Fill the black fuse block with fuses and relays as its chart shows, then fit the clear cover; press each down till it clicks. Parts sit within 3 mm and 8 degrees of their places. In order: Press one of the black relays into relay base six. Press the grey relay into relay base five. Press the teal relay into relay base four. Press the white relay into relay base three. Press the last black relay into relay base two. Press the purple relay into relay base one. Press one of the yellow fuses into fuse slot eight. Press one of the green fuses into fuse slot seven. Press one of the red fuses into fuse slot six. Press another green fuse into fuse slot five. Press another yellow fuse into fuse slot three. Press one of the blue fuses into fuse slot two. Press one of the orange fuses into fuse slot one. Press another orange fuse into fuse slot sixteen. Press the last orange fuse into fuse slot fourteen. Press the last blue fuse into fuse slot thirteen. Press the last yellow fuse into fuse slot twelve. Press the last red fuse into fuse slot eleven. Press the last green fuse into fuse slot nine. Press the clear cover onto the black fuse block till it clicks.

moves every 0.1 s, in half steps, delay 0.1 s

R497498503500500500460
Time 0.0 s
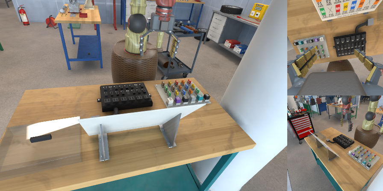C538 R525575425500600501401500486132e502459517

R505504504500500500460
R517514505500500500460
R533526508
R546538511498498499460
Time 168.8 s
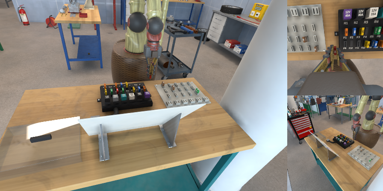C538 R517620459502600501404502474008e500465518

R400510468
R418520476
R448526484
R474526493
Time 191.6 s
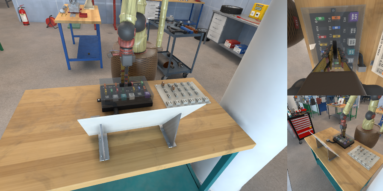C538 R488623437500600500527500404021e493469501

hold
hold
R497494503500500500536
R499480502
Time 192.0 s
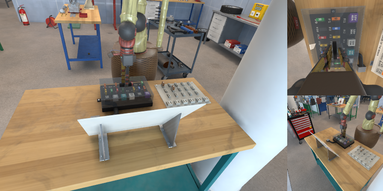C538 R488622438500600500526500404027e493469502

R499462502
R499440507
R497426513
R493420523
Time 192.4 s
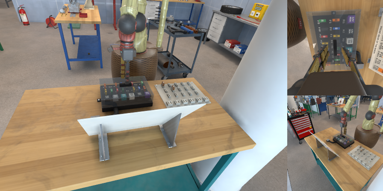C538 R488611438500600500527500404059e494465511

R491428535
R491446535
R492464525
R494482513
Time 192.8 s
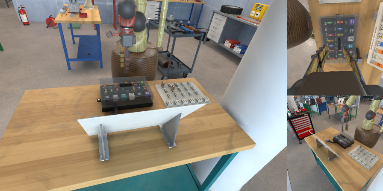C538 R487599445500600499527499404059e495461524

hold
hold
hold
R500496503
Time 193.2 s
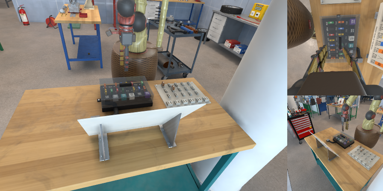C538 R486599445500600500527500404059e495461524

hold
R500496503
R500496503
hold
